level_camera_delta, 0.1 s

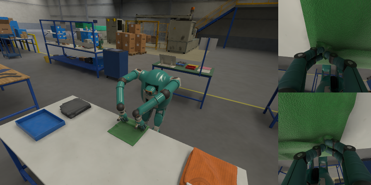R -107 884 1097, 12 92 36, -87 -7 48, 0, tips 0 -4 141, 12 8 144, -12 8 145. L 69 884 987, 26 93 27, -84 7 54, 0, tips 0 7 142, 12 -8 145, -12 -11 145. Base. Camera 909, 2 45 89, 100 -5 0

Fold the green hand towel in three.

R497503497t500519489i500482491m500482491 L499503496500500500500t500479488i500519490m500521490 B500500500
